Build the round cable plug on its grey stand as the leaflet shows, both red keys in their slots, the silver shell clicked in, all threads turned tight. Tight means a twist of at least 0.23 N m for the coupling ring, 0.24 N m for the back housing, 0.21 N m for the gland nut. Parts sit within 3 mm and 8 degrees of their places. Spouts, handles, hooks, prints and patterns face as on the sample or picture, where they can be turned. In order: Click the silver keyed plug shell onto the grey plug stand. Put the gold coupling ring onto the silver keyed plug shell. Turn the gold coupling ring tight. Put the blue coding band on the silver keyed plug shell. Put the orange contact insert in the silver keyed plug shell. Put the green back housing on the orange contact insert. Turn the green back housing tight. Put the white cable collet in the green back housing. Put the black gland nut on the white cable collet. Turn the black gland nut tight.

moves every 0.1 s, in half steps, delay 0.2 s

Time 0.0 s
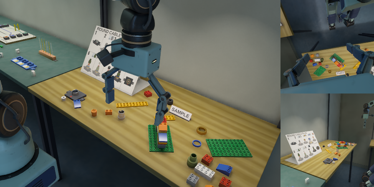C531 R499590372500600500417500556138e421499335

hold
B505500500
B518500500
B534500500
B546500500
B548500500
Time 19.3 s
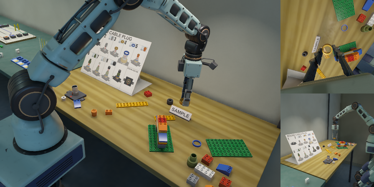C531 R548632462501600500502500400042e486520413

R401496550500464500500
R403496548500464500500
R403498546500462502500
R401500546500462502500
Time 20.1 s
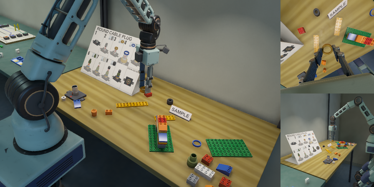C531 R505631481501600500555499416042e469512417

R398504537502464502500
R397504535502464502500
R395504535500462500500
R397504535500462500500
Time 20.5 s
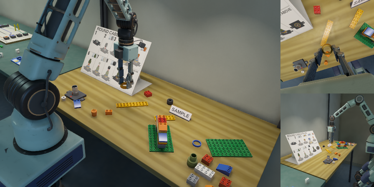C531 R482632489500600500576500435042e463510420

R398502537500464502500
R398502537500464502500e470506528
R398502537502464502500e470508530
R396502537502464500500
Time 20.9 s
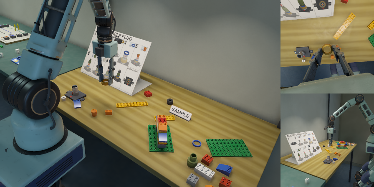C531 R459632497500600500591500459042e457511426

R398504537502462500500
R400512538500462500500
R409524535500464502500
R430538525500464502500
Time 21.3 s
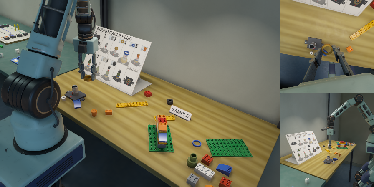C531 R437633504500600500599500487042e451515433

R456548516502464500500
R479546507502472500500e509528527
R492536503502480502500e520524519
R502518500e517514508
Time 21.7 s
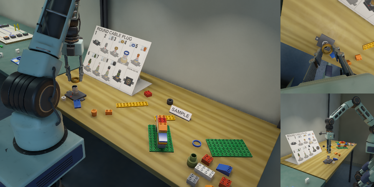C531 R423642509500600500599500513042e450522442

Re508504501
R500500500500500500500
R500500500
hold
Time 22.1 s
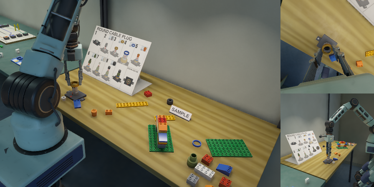C531 R423646509499600500598501519042e452524443

R498504500500500498500
R498508500
R498510500
R500510500
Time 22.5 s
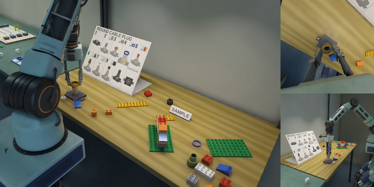C531 R423647509500600500598500520042e451524443

R500510500
R500510500500506500500
R500510500500538500500
R500510500500572500500
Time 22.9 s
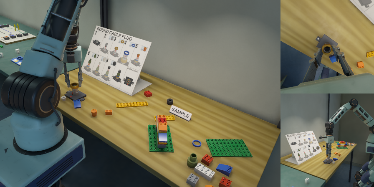C531 R423649509500600500598500519042e451525444

R498508500500586500500
R498510500500588500500
R500510500500590498500
R500510500500586498500
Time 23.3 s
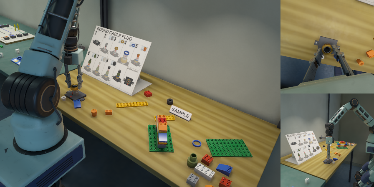C531 R423651509500600500595500468042e446524445

R500510500500552500500
R500510500500518500500
R500510500
R500510500
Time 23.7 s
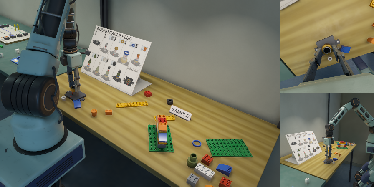C531 R423653509501600500568500427042e442525446

R500510500
R500510500
hold
hold
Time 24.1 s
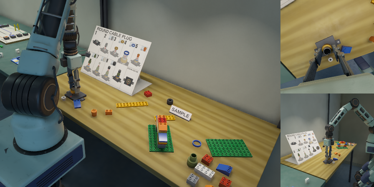C531 R422655509501600500568499427042e442526447

R500504500500528500500
R500504500500558500500
R500502500500582500500
R500502500500596500500
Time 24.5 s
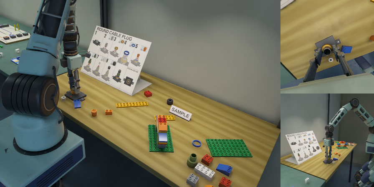C531 R423655509501600500557500418042e440525447

R500502500500604500500e460496499
R500502500500606500500
R500502500500606500500
R500502500498606498500
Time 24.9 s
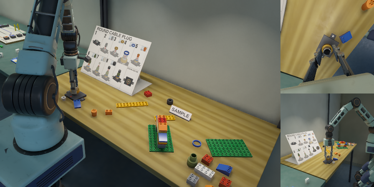C531 R423655509500600500489500401042e433524446

R500502500498604498500
R500502500500604500500
R500504500500606500500
R500504500500606500500e456506498
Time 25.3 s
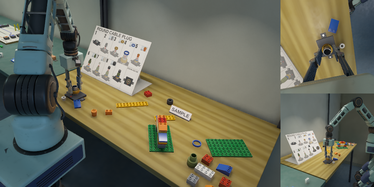C531 R423655509500600500422500438042e425524446

R500504500500604500500
R500504500498604498500
R500504500498604500500
R500504500500606500500
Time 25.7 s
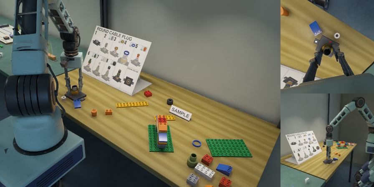C531 R423655509500600500401500512042e417525445

R500504500498606498500
R500504500498604498500
R500504500498604498500
R500504500498604498500
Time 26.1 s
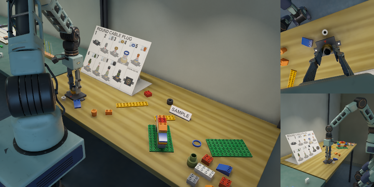C531 R423655509500600500439500579042e410527445

R500504500498604498500e456520500
R500506500498604500500
R500506500498606500500
R500506500498604500500
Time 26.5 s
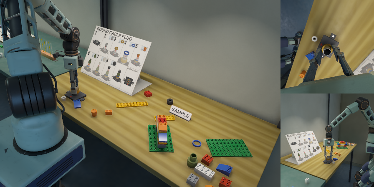C531 R423655509500600500513500599042e401530445

R500506500498604500500
R500506500498604500500e461530503
R502506500498606500500
R502506500498598500500
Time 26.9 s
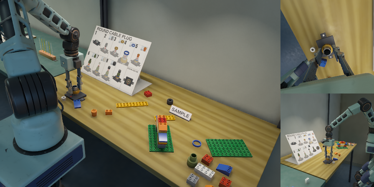C531 R423655509500600501579499561042e394535444

R502506500498562500500
hold
hold
R502506500498500500500
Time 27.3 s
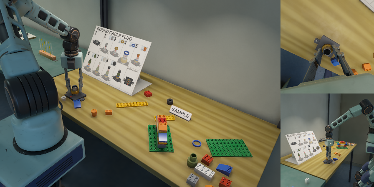C531 R423655509500600500600500509042e390538444

hold
hold
R500500500500500500500
hold
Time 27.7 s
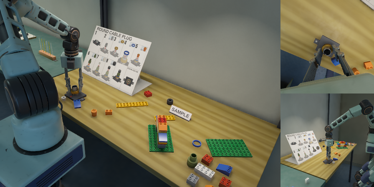C531 R423655509500600500600500508042e390538444

hold
hold
R500502500500496500511
R502506500500488500500
R502506500500472500500
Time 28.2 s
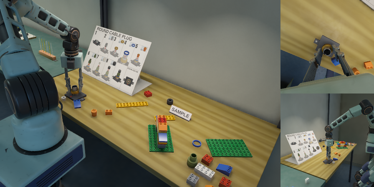C531 R423655509500600500600500509042e390538444

R500502500500452500500
R498498500500422500500
R500498500502396500500
R500500500502384502500
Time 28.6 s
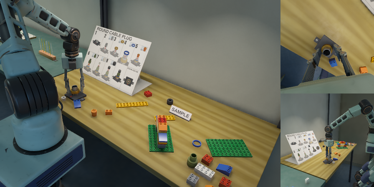C531 R423656509500600500593500536053e393536445

R500500500500382502500e534480502
R500500502500384500500
R498500500500384500500
R500498500502384502500
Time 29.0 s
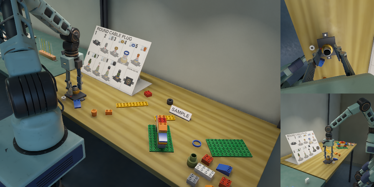C531 R423656509500600500534500594053e401531445

R500498498500382502500
R500500500500382500500
R500500500500384500500
R500498500500384502500
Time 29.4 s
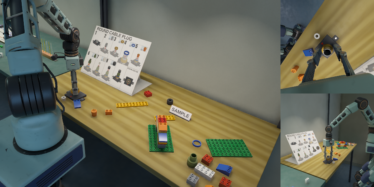C531 R423656509500600500449501586053e410527446

R500500500500382502500
R500500500502384502500e534494500
R500500500502382500500
R500500500500384500500
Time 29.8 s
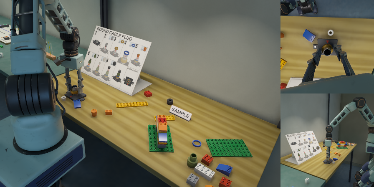C531 R423656509500600500401500515053e419525446

R500500500500384500500
R500498500500384500500
R500498498500384500500
R500500500500386502500
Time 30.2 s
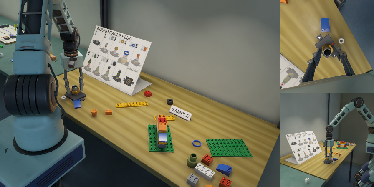C531 R423656509501600500426501433053e427524446

R500500500500384502500
R500500500500384500500
R500500500500384500500
R500500500500382500500e536506505
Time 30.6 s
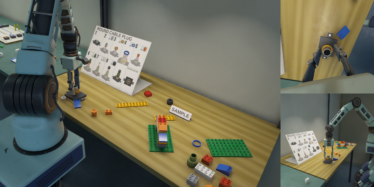C531 R423656509500600500504500400053e436525447

R502500500500384500500
R500500500500386500500
R500500500500386500500
R500500500498384502500
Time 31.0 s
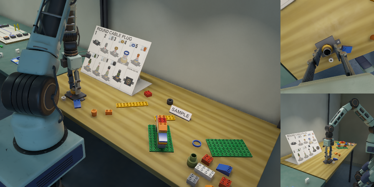C531 R423656509501600500580499440053e445526447

R500500500498392502500
R500500500500434500500
R498500500502478500500
R498500500
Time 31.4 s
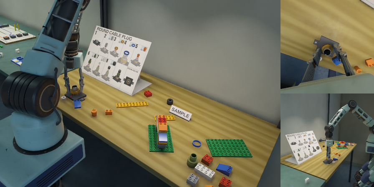C531 R423656509501600499599500516053e453529448

R502500500500500500500
hold
R500500500500502500483
R500500500500504500500
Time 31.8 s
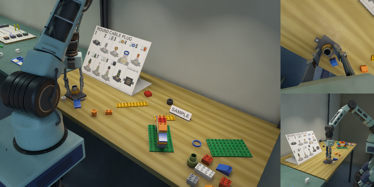C531 R423656509501600500598499520053e453529448

R500500500500510500500
R500500500500526500500
R500500500500548500500e478492499
R500500500500576500500
